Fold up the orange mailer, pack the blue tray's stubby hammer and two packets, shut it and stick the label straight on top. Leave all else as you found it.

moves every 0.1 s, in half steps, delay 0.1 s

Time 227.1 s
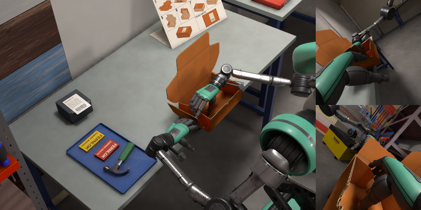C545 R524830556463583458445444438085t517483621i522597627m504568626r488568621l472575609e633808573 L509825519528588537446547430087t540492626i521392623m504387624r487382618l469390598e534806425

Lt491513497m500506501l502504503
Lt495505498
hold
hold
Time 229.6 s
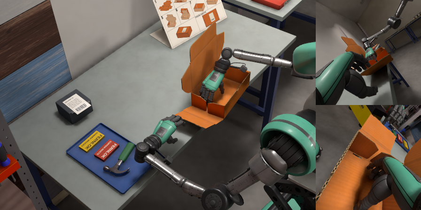C545 R541838588498600499435498424084t517482621i522594627m504567625r488568621l472575609e633793586 L500820526542572555456569443055t515488624i521418625m504418625r487417622l472415610e532809438

L496500504
Rm499501503
Rm499503503 L496502504
Rm499504503
Rm499506503
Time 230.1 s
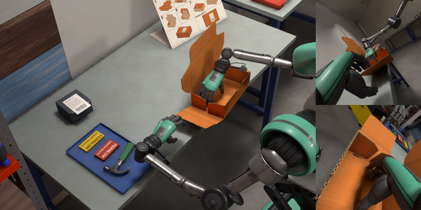C545 R541838588498600499435498424083t517482621i522593628m504566625r488568621l472575609e633793586 L499820526542572555456569443055t515488624i521418625m504418625r487417622l472415610e531809438

R504522502m500507503 L504506498500490500500
R504508502m500508503e502492506 L517512487500476500500
R506492504m500509503 L528518478500468500500e556522418
R509480511 L532518478500464500500
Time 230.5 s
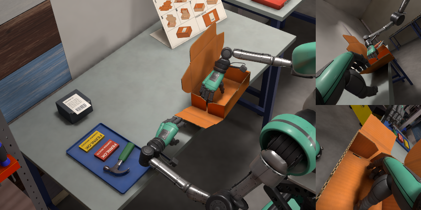C545 R541838588500600500435500424084t517482621i522594627m504568626r488568621l472575609e634793586 L502822524536572559463569438055t515488624i521418625m504418625r487417622l472415610e535811433

R518478531i500499500m501505501 L533524484502466500500
R533488564m500496498 L531534492502470500500
R542500583m500493497 L528542498502472500500
R544506585 L526542502502474500500
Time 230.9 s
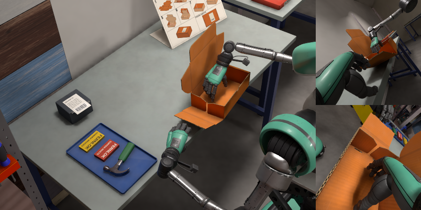C545 R546835598501600501435502424086t517482621i522593628m504573627r488568621l472575609e636790588 L508828522521572567479570432055t515488624i521418625m504418625r487417622l472415610e549816419

R533518562m500496499 L527538506502480500500
R516538529 L523530514500486500500
R504542506 L515520517500492500500
R502532500 L507508510
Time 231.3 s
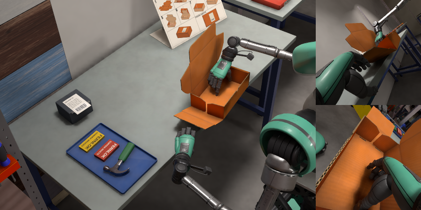C545 R552838608500600500435500424084t517482621i522594627m504568625r488568621l472575609e637789590 L512835524512571570489571430055t515488624i521418625m504418625r487417622l472415610e560819416

hold
hold
Rm500500502
hold
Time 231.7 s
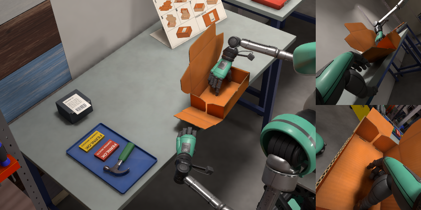C545 R552838608498600499435498424084t517482621i522594627m504567625r488568621l472575609e637789589 L513835524511571570489571430055t515488624i521418625m504418625r487417622l472415610e561820416

Rm500500503 L501492512500504500500
Rm500501503 L506478530500512500500
Rm500503503 L509464543500518500500
Rm500505503 L509456545500518498500
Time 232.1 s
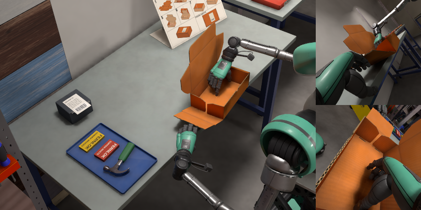C545 R551838608498600499435498424082t517482621i522592628m504565625r488568621l472575609e637790589 L514832528515571569485571431055t515488624i521418625m504418625r487417622l472415610e559820418

Rm500507503 L507452544500520498500e450490530
Rm500509503 L507452544502522500500e450488536
Rm500510503 L509458547504522500500m499499500
Rm500510503 L512466549502520498500
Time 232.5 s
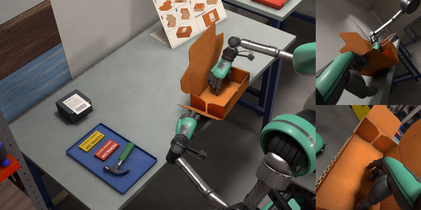C545 R551838608498600500435498424084t517482621i522594627m504567625r488568621l472575609e637790589 L517822536525570567475571435055t515488624i521418625m504418625r487417622l472415610e548818425

Rm499510503 L512472551502520498500
L512476551502518498500
L514480551500516498500
Rm499507504 L520486551498510500500
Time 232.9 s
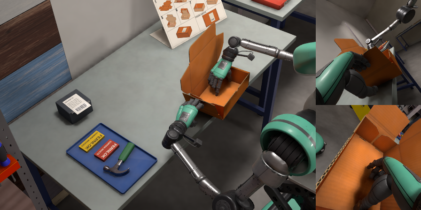C545 R552838608498600499435498424085t517482621i522595627m504568625r488568621l472575609e637789589 L521816546536569563467573440055t515488624i521418625m504418625r487417622l472415610e541817436

Rm499505504 L524488552496504502500
Rm499504503 L528490550494500504500
Rm499503503 L521492541
Rm500504503 L510498521m501499501
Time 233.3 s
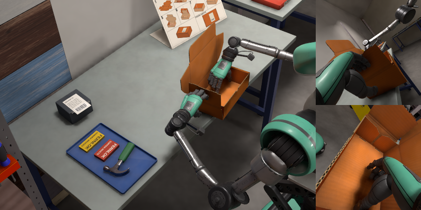C545 R551838608498600499435498424084t517482621i522594627m504567625r488568621l472575609e637789589 L526813556536571560463570439055t515488624i521418625m503418625r487417622l472415610e539816444

L499502508498500500500
hold
Rm501504503
Rm501505503 L507502512
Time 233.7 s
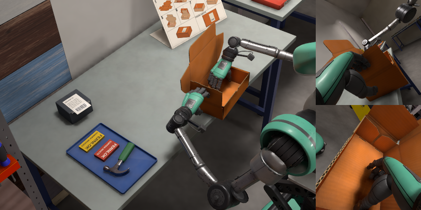C545 R551838608498600499435498424084t517482621i522593627m504567625r488568621l472575609e637789589 L527813557536572560463569438056t515488624i521418625m504417626r487417622l472415610e538816446

L520498529m500501500
Rm500506503 L529496540m500501499
Rm499506503 L531500544
L529508542498500502500i500498500
